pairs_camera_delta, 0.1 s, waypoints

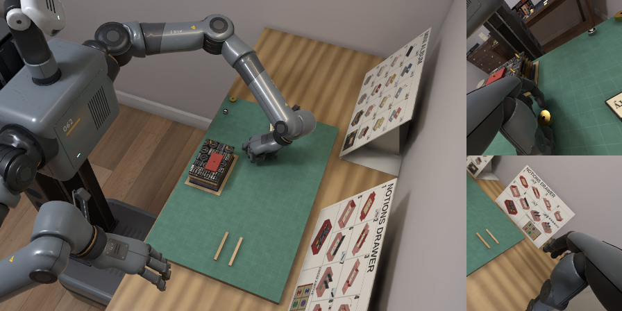R -199 232 944, -1 58 81, 99 11 -7, 96, tips 17 -13 122, 29 106 123, 6 107 125, -18 107 121. L 87 5 1459, 0 58 82, 100 1 -1, 19, tips 17 -22 108, 26 -71 109, 6 -44 75, -13 -40 67. Base. Camera 1205, 0 -59 -81

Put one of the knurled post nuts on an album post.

R: position x=+0 y=-1 z=+0 rotation rx=+0.0 ry=+0.2 rz=+0.1 thumb thumb_x=+0 thumb_y=+0 thumb_z=+0 | L: position x=+0 y=+3 z=+4 rotation rx=-0.6 ry=+0.1 rz=+0.0 grip=+1 thumb thumb_x=+0 thumb_y=-1 thumb_z=-1 index index_x=+0 index_y=-1 index_z=+0 middle middle_x=+0 middle_y=+0 middle_z=-2 ring ring_x=+0 ring_y=+0 ring_z=+0 | base forward=+0 left=+0 turn_left=+0.0
